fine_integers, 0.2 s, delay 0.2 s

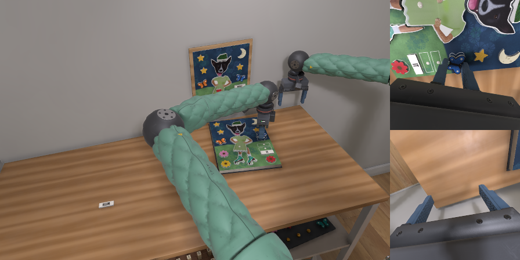R 949 -295 83, 0 0 -100, 20 98 0, 99. L 825 -81 48, 0 0 -100, 85 -52 0, 29. Base. Camera 5 417 835, 76 -19 -63, -29 -96 -7
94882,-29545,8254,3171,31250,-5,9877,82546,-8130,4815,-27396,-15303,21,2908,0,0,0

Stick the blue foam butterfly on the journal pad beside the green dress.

94882,-29562,8254,3168,31241,-20,9877,82495,-8260,3560,-27391,-15454,-3,2396,-1,-1,1
